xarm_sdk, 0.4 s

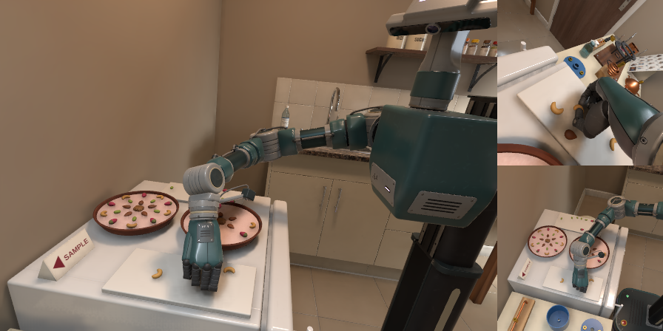R 460 164 10, 1 -1 -100, -31 95 -1, 0, tips 17 34 106, 19 55 108, 6 43 74, -10 40 65, -22 39 59. Base. Camera 369 579 432, 7 -94 -33, -99 -11 9
arm.set_servo_cartesian([460.1, 164.1, 9.6, -179.3, 0.2, -161.9])
arm.set_gripper_position(0)
arm.move_thumb(17.5, 34.2, 106.4)
arm.move_index(18.8, 55.3, 107.7)
arm.move_middle(6.4, 43.1, 73.6)
arm.move_ring(-10.2, 40.2, 65.4)
arm.move_little(-21.6, 39.1, 59.2)
base.move(0.0, 0.0, 0.0)

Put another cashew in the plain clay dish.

arm.set_servo_cartesian([458.7, 131.6, 38.6, -179.3, 0.2, -162.9])
arm.set_gripper_position(2)
arm.move_thumb(17.5, 38.2, 105.4)
arm.move_index(19.4, 52.8, 105.8)
arm.move_middle(6.5, 43.2, 68.3)
arm.move_ring(-10.2, 40.2, 61.1)
arm.move_little(-20.6, 39.1, 56.2)
base.move(0.1, -0.1, 0.0)
